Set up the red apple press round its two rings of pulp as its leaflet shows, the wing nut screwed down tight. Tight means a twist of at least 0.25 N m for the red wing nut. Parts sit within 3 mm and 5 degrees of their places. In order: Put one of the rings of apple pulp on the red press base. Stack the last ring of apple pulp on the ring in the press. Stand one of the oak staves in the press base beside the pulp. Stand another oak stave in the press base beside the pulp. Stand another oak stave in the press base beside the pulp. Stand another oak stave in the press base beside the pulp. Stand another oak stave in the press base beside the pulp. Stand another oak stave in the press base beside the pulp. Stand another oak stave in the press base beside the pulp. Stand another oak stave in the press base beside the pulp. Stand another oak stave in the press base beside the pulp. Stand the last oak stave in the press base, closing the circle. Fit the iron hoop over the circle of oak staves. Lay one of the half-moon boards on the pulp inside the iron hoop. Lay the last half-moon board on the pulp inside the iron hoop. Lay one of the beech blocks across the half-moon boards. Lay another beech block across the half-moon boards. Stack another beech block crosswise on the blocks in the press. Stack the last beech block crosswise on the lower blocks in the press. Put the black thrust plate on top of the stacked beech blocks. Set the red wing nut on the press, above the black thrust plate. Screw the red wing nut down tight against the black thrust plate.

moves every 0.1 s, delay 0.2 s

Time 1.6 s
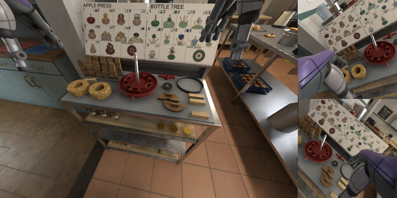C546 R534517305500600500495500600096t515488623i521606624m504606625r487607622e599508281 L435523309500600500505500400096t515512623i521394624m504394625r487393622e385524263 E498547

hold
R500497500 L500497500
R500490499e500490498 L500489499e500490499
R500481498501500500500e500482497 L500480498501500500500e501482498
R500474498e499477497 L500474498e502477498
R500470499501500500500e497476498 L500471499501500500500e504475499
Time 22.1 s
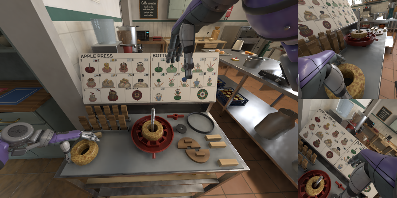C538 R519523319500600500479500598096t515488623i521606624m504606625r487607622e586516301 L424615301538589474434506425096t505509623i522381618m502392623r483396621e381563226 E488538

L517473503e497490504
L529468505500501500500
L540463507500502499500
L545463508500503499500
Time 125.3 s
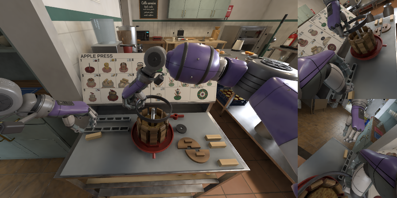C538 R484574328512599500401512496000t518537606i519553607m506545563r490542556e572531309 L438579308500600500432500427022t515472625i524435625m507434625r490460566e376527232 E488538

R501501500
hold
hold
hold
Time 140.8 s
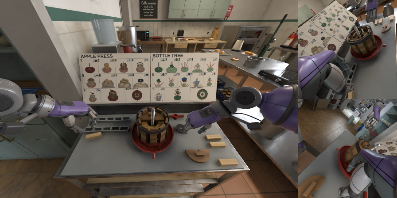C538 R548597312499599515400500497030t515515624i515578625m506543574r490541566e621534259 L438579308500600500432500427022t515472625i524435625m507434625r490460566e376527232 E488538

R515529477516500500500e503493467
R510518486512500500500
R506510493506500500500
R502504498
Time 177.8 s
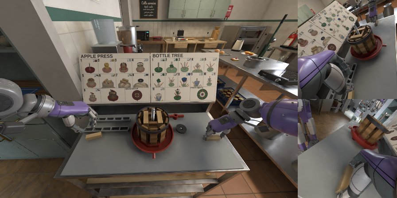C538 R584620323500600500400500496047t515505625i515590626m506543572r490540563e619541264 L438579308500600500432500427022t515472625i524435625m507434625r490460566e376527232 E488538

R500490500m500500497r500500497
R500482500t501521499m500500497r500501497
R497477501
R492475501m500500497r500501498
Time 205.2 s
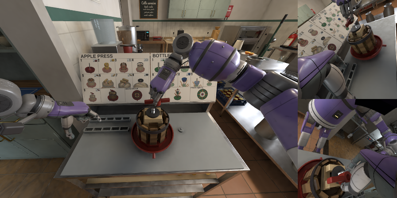C538 R506565331480597515445501417013t515527624i518566625m507545563r490543556e582537305 L438579308500600500432500426059t515504624i515402625m506456574r490460566e376530232 E488538

R497500496
hold
hold
hold
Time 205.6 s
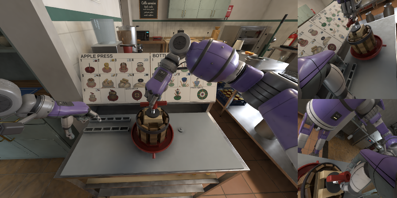C538 R503565327479597514446500416013t517527624i518566625m507545563r490543556e581537305 L438579308500600500432500426059t515504624i515402625m506456574r490460566e376530232 E488538

R500501501500500501500
R500503502500500502500
R500506502500500502500
R500508501e502501499
R500509500
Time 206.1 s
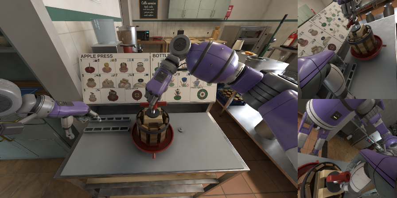C538 R503566328477596514446499416013t517527624i518566625m507545563r490543556e582538305 L438579308500600500432500426059t515504624i515402625m506456574r490460566e376530232 E488538

R500508500500501500500
R500505499500509500500
R500501499500518500500
R500500499500529500500
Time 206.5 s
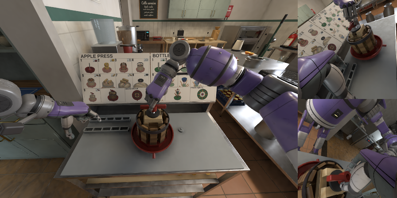C538 R503569328476596514445499416013t517527624i518566625m507545563r490543556e582539304 L438579308500600500432500426059t515504624i515402625m506456574r490460566e376530232 E488538

R499500499500538500500
R499501499500543500500e526491482
R499501499500544500500
R499501499500544500500
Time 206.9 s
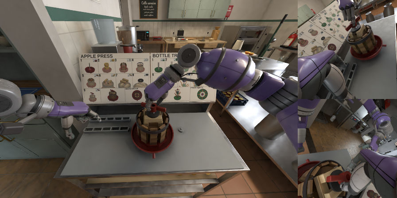C538 R503570328487596523412499452013t517527624i518566625m507545563r490543556e591539299 L438579308500600500432500426059t515504624i515402625m506456574r490460566e376530232 E488538

R499501499500543501500
R499500499500543501500t505527490
R498500499500540500500
R498500499500531500500
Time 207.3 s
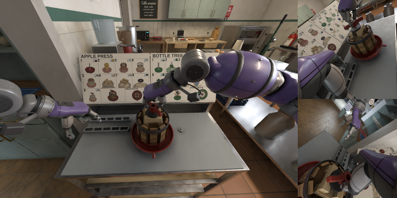C538 R503570328503596527401498515013t516527624i518566625m507545563r490543556e596535295 L438579308500600500432500426059t515504624i515402625m506456574r490460566e376530232 E488538

R499500499501520500500
R499500499500511499500
hold
hold
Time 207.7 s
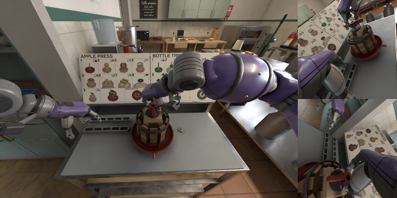C538 R503570328512596524415498553013t516527624i518566625m507545563r490543556e592534299 L438579308500600500432500426059t515504624i515402625m506456574r490460566e376530232 E488538

Rt504521494i501479493
Rt501507498i499493498
Rt500499500i500501500
Rt500499500i501501500
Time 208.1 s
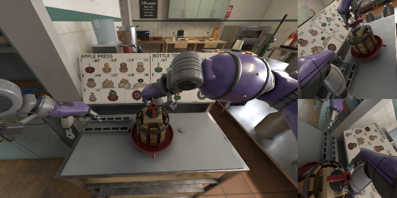C538 R503570328513596523416498554014t516527624i518566625m507545563r490543556e591534299 L438579308500600500432500426059t515504624i515402625m506456574r490460566e376530232 E488538

Rt500499500i501501500
R500499500t501498500i501502500
R501492500t501493500i500506500m500500502r500499501
R502486499498500501500t500491500i499508500m500499506r500499505
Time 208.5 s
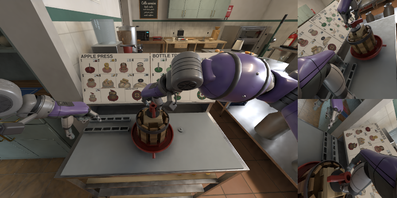C538 R503570328513596523416499554017t516525624i518569625m507545563r490543556e591534300 L438579308500600500432500426059t515504624i515402625m506456574r490460566e376530232 E488538

R507486498493500504500t499494500i498506500m500498507r500497507e509491493
R512489497487500507500i498502500m500499507r500498507
R514492496485500508500i498500500m500500506r500499505
R512494496486501508500i499500500r500500503
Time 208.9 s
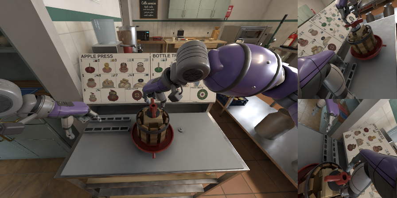C538 R504565327511598519416499554028t516517624i517576625m507543568r490542560e593532298 L438579308500600500432500426059t515504624i515402625m506456574r490460566e376530232 E488538

R507497497491501505500r500500502
R502499499497500502500
hold
hold
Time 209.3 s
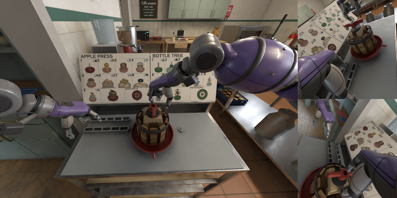C538 R508563325501600500416500555028t515517624i516576625m507543573r490540566e599532293 L438579308500600500432500426059t515504624i515402625m506456574r490460566e376530232 E488538

Ri499501500
Rt515508501i500511500m499500506r500500501
Rt541528493i502532496m498510531r500499516
Rt552550477i508554482m497552551r497525548
Rt537564460i508550477m498596531r493576548
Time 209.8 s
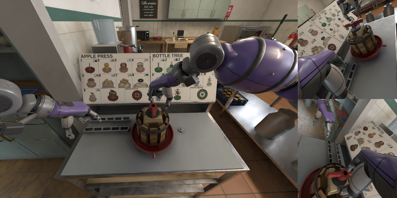C538 R508563325500600500416500554028t523520625i515582626m506543577r490540567e599532293 L438579308500600500432500426059t515504624i515402625m506456574r490460566e376530232 E488538

Rt505563455i509535477m500595500r493598519
Rt486543468m501559480r496578488
Rt484521485i503504496m501518488
Rt492502501i497489510m500501499r500510491
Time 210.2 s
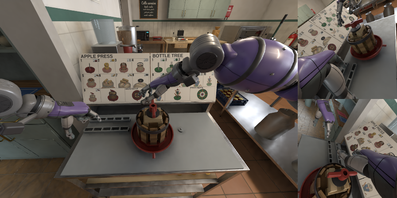C538 R508563325500600500416500554032t570592580i525639602m504639614r483622616e599532293 L438579308500600500432500426059t515504624i515402625m506456574r490460566e376530232 E488538

Rt497486510i491461526m499465517r500482511
Rt491472514i490429527m500415506r504429513
Rt480460509i495421514m502406471r507404480
Rt468454496i499447502m502434454r506424454
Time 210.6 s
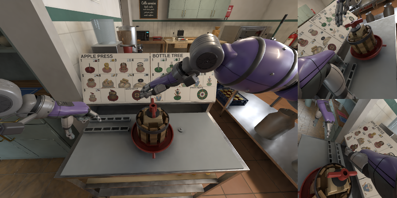C538 R508563325500600500416500554013t555596581i520619618m504628620r483630610e599532293 L438579308500600500432500426059t515504624i515402625m506456574r490460566e376530232 E488538

Rt476469495r504468452
Rt484481495i500495499
Rt495495498r500500492
R501501499t497496498m500499498
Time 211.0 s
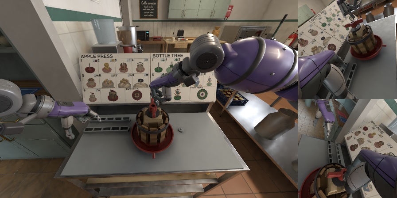C538 R508563325500600500416500554000t525549582i516554626m506544580r490540571e599532293 L438579308500600500432500426059t515504624i515402625m506456574r490460566e376530232 E488538

R506507494i500498499m500499498
R509513490i501495499m500500496
R505515490500500501500
R496514491i501497499
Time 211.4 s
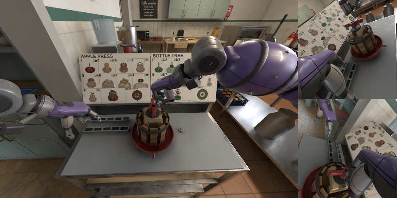C538 R510565323501600500416500554000t521544580i517551625m506543577r490540567e600532292 L438579308500600500432500426059t515504624i515402625m506456574r490460566e376530232 E488538

R482508491i500499500
R471503491
R467501500
R467501512
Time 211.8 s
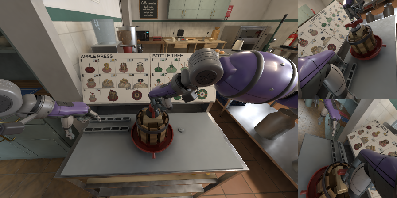C538 R506569319500600500416500554000t521544580i517547624m506543574r490540567e600535292 L438579308500600500432500426059t515504624i515402625m506456574r490460566e376530232 E488538

R475500525e474498518
R486500533
R502500535
R516501532i500502501
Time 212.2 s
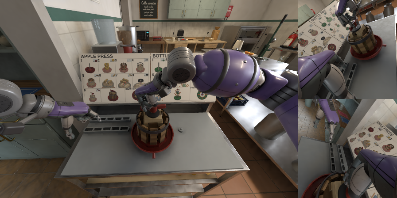C538 R494570326500600500416500554000t521544580i517546624m506543574r490540567e588535301 L438579308500600500432500426059t515504624i515402625m506456574r490460566e376530232 E488538

R528501523
R534501510i499502501
R534501495
R531500482
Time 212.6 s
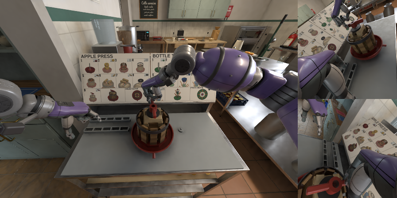C538 R500570337500600500416500554000t521544580i517548625m506543574r490540567e590536300 L438579308500600500432500426059t515504624i515402625m506456574r490460566e376530232 E488538

R520501471
R508501465i500497499
R492500466i501496499e503496497
R479500471i501495499e492496509
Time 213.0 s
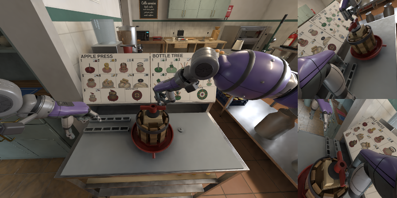C538 R512570330499600501416499555000t521544580i517552626m506543574r490540567e601536291 L438579308500600500432500426059t515504624i515402625m506456574r490460566e376530232 E488538

R468501483i500498499e478499521
R464501496i500499500e470501526
R466501511e468501525
R473501523
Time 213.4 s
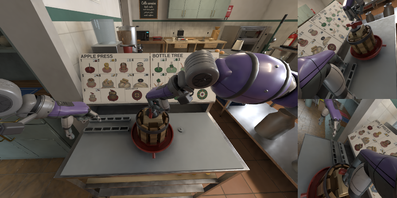C538 R502570319500600500416500554000t521544580i518546624m506543574r490540567e598535294 L438579308500600500432500426059t515504624i515402625m506456574r490460566e376530232 E488538

R486501532
R499500536i500501500
R514501533
R526501525
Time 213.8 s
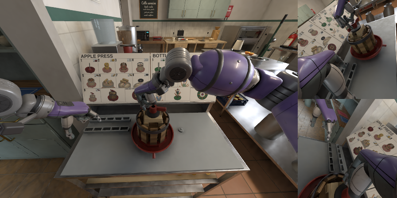C538 R494571329500600500416500554000t521544580i518546624m506543574r490540567e587535302 L438579308500600500432500426059t515504624i515402625m506456574r490460566e376530232 E488538

R534500512
R536500498i499502501
R531501483i499500500
R522501472i500498499
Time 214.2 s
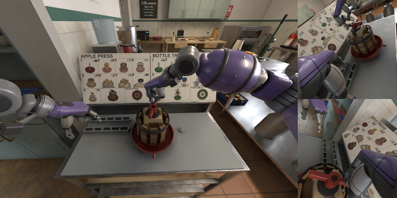C538 R505571337500600500416500554000t521544580i517548624m506543574r490540567e592536299 L438579308500600500432500426059t515504624i515402625m506456574r490460566e376530232 E488538

R508501467i500499499e516495485
R494501465i500499499
R480500471i499504501
R471500480i500497499
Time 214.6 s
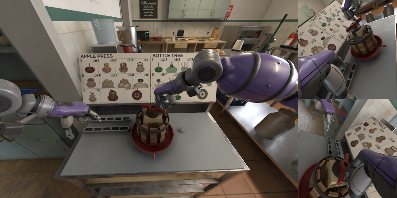C538 R512571325499600501416499555000t521544580i517549624m506543574r490540567e602535290 L438579308500600500432500426059t515504624i515402625m506456574r490460566e376530232 E488538

R465501495i500497499
R464501508i501495498
R472501522i500497499
R483501531i500499500
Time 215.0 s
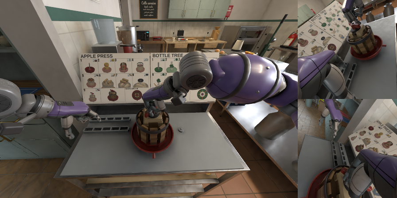C538 R499571319500600500416500554000t521544580i518545623m506543574r490540567e595536296 L438579308500600500432500426059t515504624i515402625m506456574r490460566e376530232 E488538

R498501535i500499500e492499505
R512501534i500498499
R524500526
R531501517
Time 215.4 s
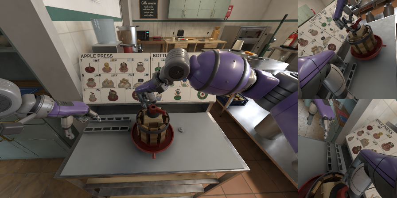C538 R494571332500600500416500554000t521544580i518542622m506543574r490540567e587536302 L438579308500600500432500426059t515504624i515402625m506456574r490460566e376530232 E488538

R532500505
R527500495i500498499
R521501490
R516501488
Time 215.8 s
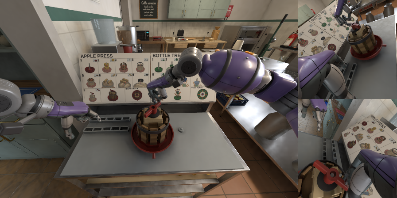C538 R507572337500600500416499554000t521544580i518542622m506543574r490540567e594537297 L438579308500600500432500426059t515504624i515402625m506456574r490460566e376530232 E488538

R511500487i500497499
R507500488
R504500489i501497499
R503500491
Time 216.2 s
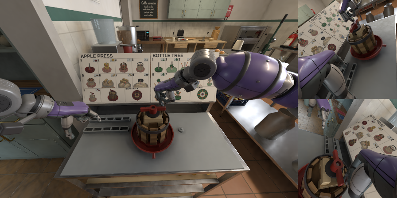C538 R513572332500600500416499554000t521544580i518541621m506543574r490540567e601536291 L438579308500600500432500426059t515504624i515402625m506456574r490460566e376530232 E488538

hold
Ri500497498
hold
R500500499i499498499
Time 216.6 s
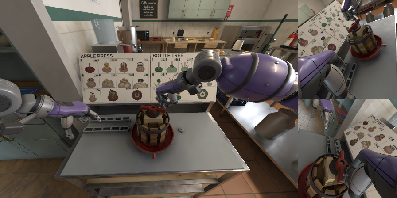C538 R514572330500600500416500554000t521544580i519541622m506543574r490540567e603536289 L438579308500600500432500426059t515504624i515402625m506456574r490460566e376530232 E488538

R500500498
R500500496
R500500494
R500500492
R500500492
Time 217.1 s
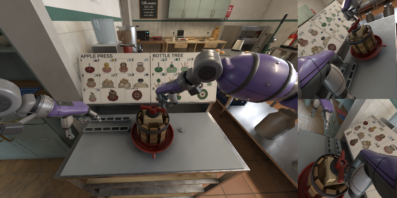C538 R514572329500600500416500554000t521544580i518542622m506543574r490540567e603536289 L438579308500600500432500426059t515504624i515402625m506456574r490460566e376530232 E488538

R500501494
R499501496
hold
hold
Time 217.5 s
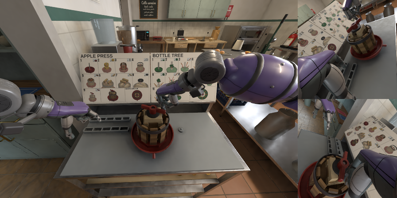C538 R514572327500600500416499555000t521544580i518544623m506543574r490540567e604536288 L438579307500600500432500426059t515504624i515402625m506456574r490460566e376530232 E488538

hold
R499501494
R498501492
R498501493
hold
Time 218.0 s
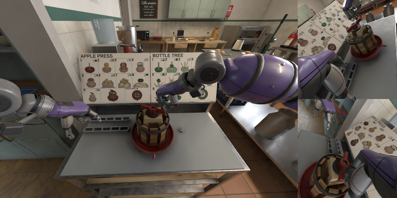C538 R514572326500600500416500555000t521544580i518544623m506543574r490540567e604536288 L438579307500600500432500426059t515504624i515402625m506456574r490460566e376530232 E488538

hold
R499500501i501494497
R500499507e496496503
R500494507
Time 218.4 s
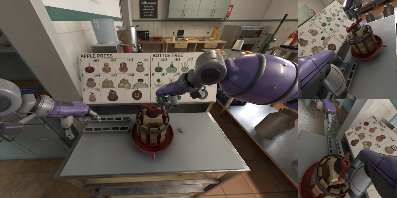C538 R514572325500600501416499555000t521544580i518545623m506543574r490540567e604536288 L438579307500600500432500426059t515504624i515402625m506456574r490460566e376530231 E488538

R500488506i499500500
R501486503i499506503
R503485501i499508504
R511489497i499506503
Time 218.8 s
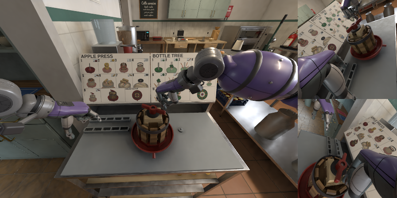C538 R514570329500600500416500554000t521544580i519539621m506543574r490540567e603535289 L438579308500600500432500426059t515504624i515402625m506456574r490460566e376530232 E488538

R521496493500501500500i499503501
R535504488500503500500
R546509485500504500500
R550512483499505500500
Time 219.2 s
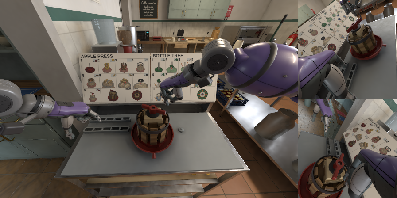C538 R519565327500600500416500555000t521544580i517547624m506543574r490540567e606533286 L438579308500600500432500426059t515504624i515402625m506456574r490460566e376530232 E488538

R551514482499506500500
R552516483500506499500
R552516484500506499500
R549515486499505500500e510494447
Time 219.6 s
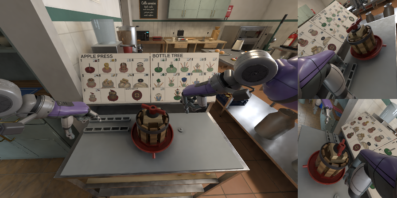C538 R540570320499600500421500561000t521544580i517547624m506543574r490540567e619532263 L438579308500600500432500426059t515504624i515402625m506456574r490460566e376530232 E488538

R547515488499504500500e505495454
R536511492500502500500
R523508495500501500500
R511504498
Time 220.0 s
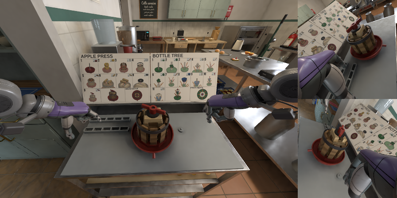C538 R562577314500600500426500567000t521544580i517547624m506543574r490540567e624529240 L438579308500600500432500426059t515504624i515402625m506456574r490460566e376530232 E488538

hold
hold
hold
Rt500500502i500504501
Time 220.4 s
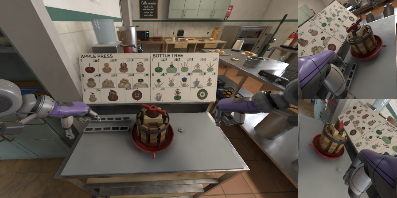C538 R568579313499600500426499568000t521544580i517547624m506543574r490540567e624528234 L438579308500600500432500426059t515504624i515402625m506456574r490460566e376530232 E488538

Rt499499515i498518504
Rt497483537i497537504
Rt495455542i498544501
Rt496449527i500538496
Rt497461508i500525495
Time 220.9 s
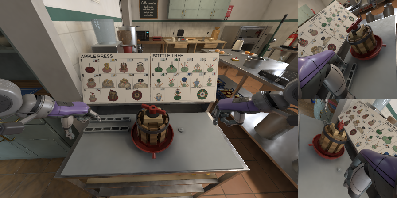C538 R568579313500600500426500568000t520542596i515565628m506543574r490540567e624528234 L438579308500600500432500426059t515504624i515402625m506456574r490460566e376530232 E488538

Rt499480498
hold
hold
hold
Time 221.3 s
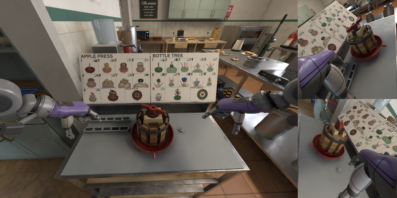C538 R568579313500600500426500568065t516493624i515603625m506543574r490540567e624528234 L438579308500600500432500426059t515504624i515402625m506456574r490460566e376530232 E488538

hold
hold
hold
hold
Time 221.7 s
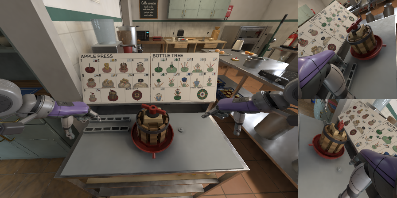C538 R568579313500600500426500568072t515488623i515606624m506543574r490540567e624528234 L438579308500600500432500426059t515504624i515402625m506456574r490460566e376530232 E488538

hold
hold
hold
hold
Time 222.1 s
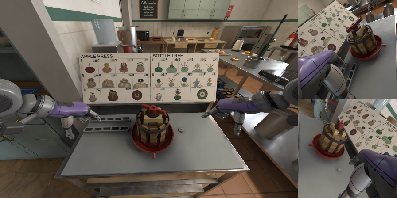C538 R568579313500600500426500568072t515488623i515606624m506543574r490540567e624528234 L438579308500600500432500426059t515504624i515402625m506456574r490460566e376530232 E488538

hold
hold
hold
hold
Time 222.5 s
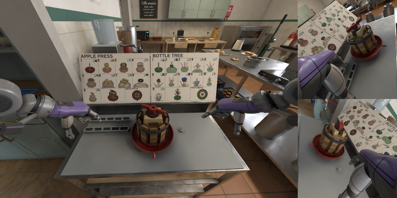C538 R568579313500600500426500568072t515488623i515606624m506543574r490540567e624528234 L438579308500600500432500426059t515504624i515402625m506456574r490460566e376530232 E488538

done
